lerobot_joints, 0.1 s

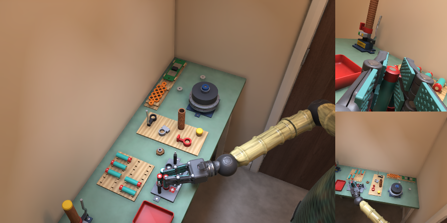R joints 28 50 114 123 -50 19 96, 627 -3 88, 68 73 -2, 73 -68 -1, 20. Torso joints 729. Base. Camera 274 501 1195, 37 -53 -76, -82 -57 0
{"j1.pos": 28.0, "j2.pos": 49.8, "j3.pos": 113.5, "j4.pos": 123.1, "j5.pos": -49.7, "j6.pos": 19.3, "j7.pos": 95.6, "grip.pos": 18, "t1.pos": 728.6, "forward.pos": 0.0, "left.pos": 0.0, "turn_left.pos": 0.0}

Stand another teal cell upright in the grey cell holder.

{"j1.pos": 28.1, "j2.pos": 49.8, "j3.pos": 113.1, "j4.pos": 122.9, "j5.pos": -49.4, "j6.pos": 19.4, "j7.pos": 95.3, "grip.pos": 10, "t1.pos": 728.6, "forward.pos": -0.1, "left.pos": 0.0, "turn_left.pos": 0.0}
